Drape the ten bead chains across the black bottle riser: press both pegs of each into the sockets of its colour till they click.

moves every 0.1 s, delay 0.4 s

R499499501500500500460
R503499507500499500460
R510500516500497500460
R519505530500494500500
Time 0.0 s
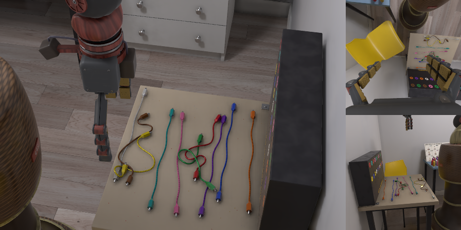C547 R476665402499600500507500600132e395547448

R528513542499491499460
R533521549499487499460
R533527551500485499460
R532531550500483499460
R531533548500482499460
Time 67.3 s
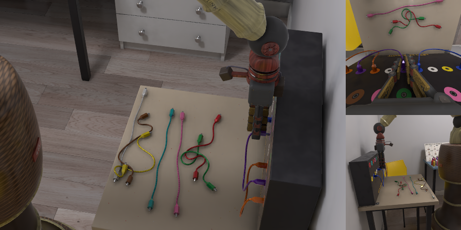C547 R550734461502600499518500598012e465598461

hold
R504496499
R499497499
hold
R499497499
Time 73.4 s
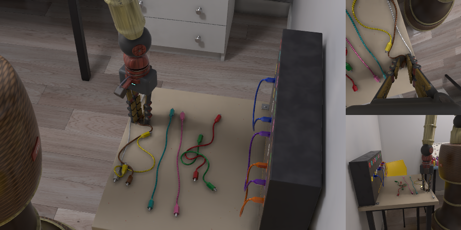C547 R477773509500600502413499549020e450603495

hold
hold
R499498499500500500500
hold
hold
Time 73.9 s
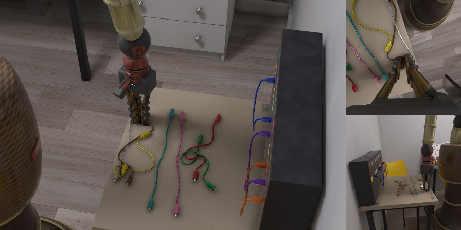C547 R477773509500600502412499548013e450603495

hold
R500498500500500500510
R500498500500500500508
hold
hold
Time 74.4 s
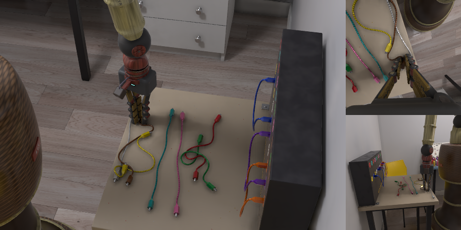C547 R477773509500600502412499548012e450603495

hold
hold
hold
R499499500500507499500
R500500501500516499480
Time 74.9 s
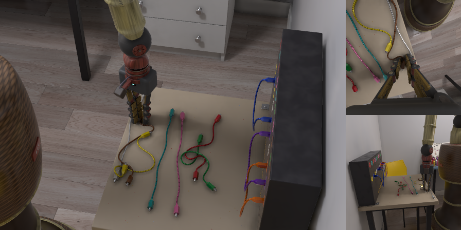C547 R477773509500600501412499548020e450603495

R500500502500515499500
R500501501500508500500
hold
hold
R500487499
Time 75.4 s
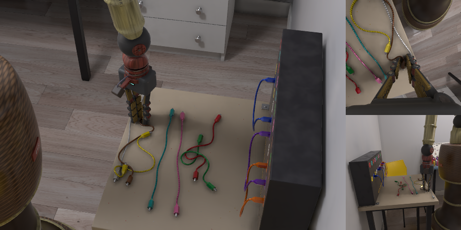C547 R477773509501600501418500557017e450603496

R501472499500502500500
R503453498500508500500
R505442496500514500500
R508435496500520500500
R509434496500524500500
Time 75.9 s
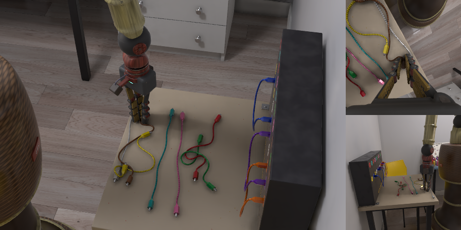C547 R477772510501600501422500563012e450601496

R509433494500527500500
R508434492500529500500
R506441488500527501500
R502449483500525501500
R499457474500523500500
